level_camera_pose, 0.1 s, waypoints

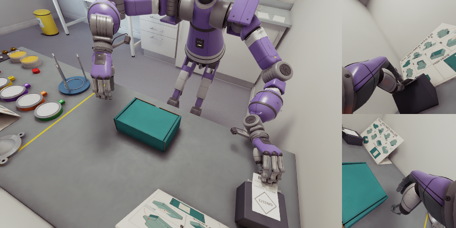R -198 402 461, 1 99 -10, 3 -10 -99, 40, tips 15 18 124, 21 73 125, 4 74 125, -13 73 122. L 337 490 188, -10 48 -87, 6 88 48, 0, tips 15 -37 125, 21 -52 126, 4 -52 126, -13 -52 122. Base. Camera 1378, 6 74 67, 100 -8 0
R450600365501599490503490401040t500500500i500500500m500500500r500500500 L584622297490548413506588548000t500500500i500500500m500500500r500500500 B500500500

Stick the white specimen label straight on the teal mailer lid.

R451601365501599490503490401032t500504500i500496500m500495500r500495500 L584617297490548413506588548000t500492496i500504497m500500499r501501500
